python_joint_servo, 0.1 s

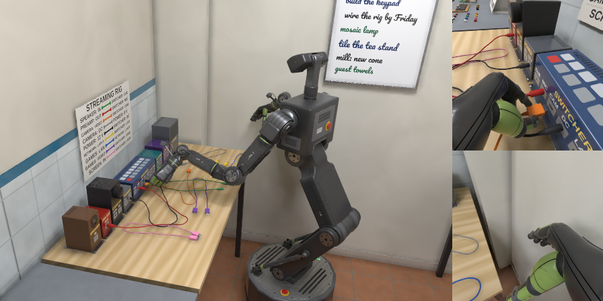R joints 19 17 4 127 29 -100 41, 469 -214 980, 13 46 -88, 95 -30 -2, 96, tips 15 -12 123, 21 106 124, 4 106 125, -13 107 122, -28 104 102. L joints 21 29 5 78 -23 -82 120, 509 593 853, 54 32 -78, 48 -88 -2, 7, tips 17 -32 125, 15 -62 126, 7 -45 63, -10 -43 56, -22 -42 50. Torso joints 441. Base. Camera -856 1654 1826, 58 -70 -42, -75 -66 4
right.servo_j([0.325, 0.305, 0.076, 2.211, 0.505, -1.742, 0.713])
right.gripper.move(0.096)
right.move_thumb(0.015, -0.012, 0.123)
right.move_index(0.021, 0.106, 0.124)
right.move_middle(0.004, 0.106, 0.125)
right.move_ring(-0.013, 0.107, 0.122)
right.move_little(-0.028, 0.104, 0.102)
left.servo_j([0.366, 0.505, 0.084, 1.365, -0.403, -1.432, 2.089])
left.gripper.move(0.007)
left.move_thumb(0.017, -0.032, 0.125)
left.move_index(0.015, -0.062, 0.126)
left.move_middle(0.007, -0.045, 0.063)
left.move_ring(-0.010, -0.043, 0.056)
left.move_little(-0.022, -0.042, 0.050)
torso.move(0.441)
base.move(0.000, 0.000, 0.000)

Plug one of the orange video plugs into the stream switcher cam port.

left.servo_j([0.389, 0.504, 0.082, 1.330, -0.402, -1.413, 2.091])
left.gripper.move(0.000)
left.move_thumb(0.017, -0.046, 0.120)
left.move_index(0.017, -0.048, 0.121)
left.move_ring(-0.011, -0.043, 0.056)
